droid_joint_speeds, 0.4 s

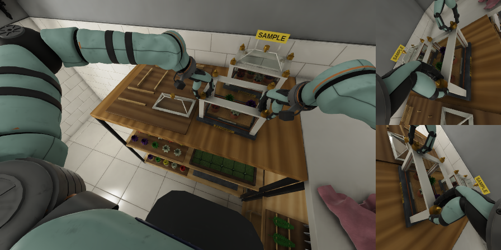R joints 75 59 -52 123 88 -89 74, 485 -100 150, 0 -1 -100, 86 51 -1, 23, tips 10 21 104, 17 57 105, 3 56 104. L joints 97 70 -83 113 102 -52 30, 508 118 149, -1 1 -100, -63 77 1, 23, tips 14 -22 104, 20 -57 105, 5 -59 105. Torso joints 206. Base. Head 20 47. Camera 155 27 494, 51 23 -83, 34 -94 -6

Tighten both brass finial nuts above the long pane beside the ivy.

[-0.16, -0.18, 0.33, -0.72, 1.36, 0.06, -2.86, 0.71, 0.003, -0.002, 0.000, 0.000, -0.004, 0.000, 0.000, 0.004, 0.002, 0.54, -0.36, -0.46, 0.29, -0.58, -1.26, 3.39, 0.71, 0.000, 0.000, 0.000, -0.002, -0.002, 0.000, 0.000, 0.005, 0.000, -0.002, 0.000, 0.000, 0.000, 0.00, 0.00]
